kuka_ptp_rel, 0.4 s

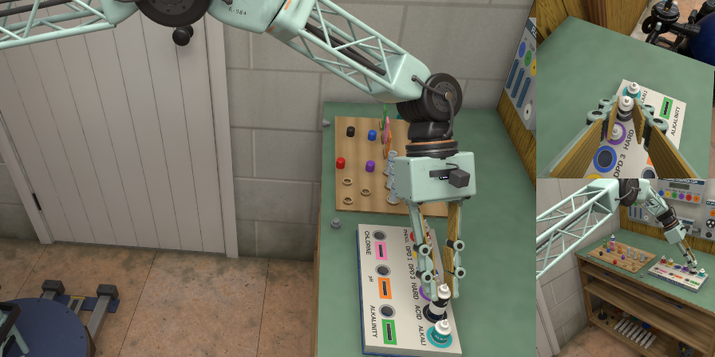R joints -6 74 49 -42 59 103, 1135 -74 99, 16 -55 -82, -96 -27 0, 27. Torso joints 221. Camera 887 -667 821, -9 76 -64, 99 11 0

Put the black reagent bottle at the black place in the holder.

PTP_REL {A1 0.04, A2 0.12, A3 0.61, A4 -0.39, A5 -0.74, A6 0.73}
GRIP(23.9)
